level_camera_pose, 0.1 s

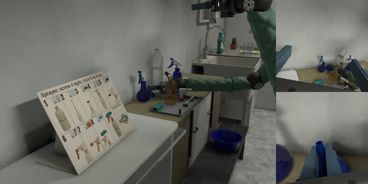R 74 482 1759, -97 17 15, 16 0 99, 14. L 255 -27 1060, -54 7 84, 84 -5 54, 110. Base. Camera 535, 0 28 96, 100 0 0
R518620690403517515516500599014 L564493515446507584584495554110 B500500500

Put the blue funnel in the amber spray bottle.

R518616690403517515516500599000 L564493515446507584584496554110
